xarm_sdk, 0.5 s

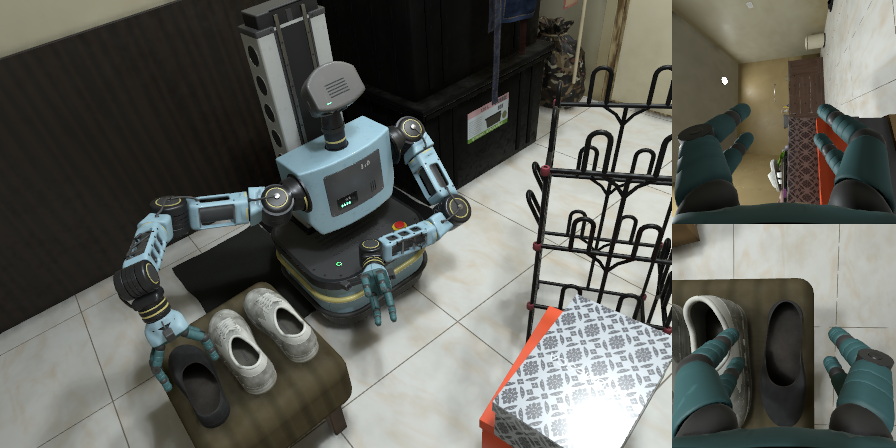R 345 -629 434, 40 1 -92, 2 -100 0, 93, tips 19 -55 131, 19 55 131, -19 55 132, -19 -55 131. L 470 -205 401, 84 -51 17, 21 2 -98, 69, tips 19 43 131, 19 -43 131, -19 -44 131, -19 44 131. Camera 1122 -607 1260, -70 36 -62, 56 81 -17
right.set_servo_cartesian([345.3, -629.1, 433.7, 179.8, -23.3, 1.4])
right.set_gripper_position(707)
right.move_thumb(18.7, -54.5, 130.8)
right.move_index(18.6, 54.5, 131.2)
right.move_middle(-18.6, 54.8, 131.5)
right.move_ring(-18.6, -54.7, 131.3)
left.set_servo_cartesian([469.8, -205.0, 400.8, -79.9, 7.4, -119.7])
left.set_gripper_position(527)
left.move_thumb(18.7, 42.8, 131.3)
left.move_index(18.6, -42.7, 130.8)
left.move_middle(-18.6, -43.7, 131.2)
left.move_ring(-18.6, 43.6, 130.8)

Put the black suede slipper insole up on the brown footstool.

right.set_servo_cartesian([335.9, -629.0, 488.3, 179.9, -23.2, 1.4])
right.set_gripper_position(710)
right.move_thumb(18.6, -54.7, 130.6)
right.move_middle(-18.6, 54.5, 131.5)
left.set_gripper_position(530)
left.move_thumb(18.7, 43.3, 130.8)
left.move_index(18.6, -43.1, 130.7)
left.move_middle(-18.6, -43.3, 131.2)
left.move_ring(-18.6, 43.8, 131.0)
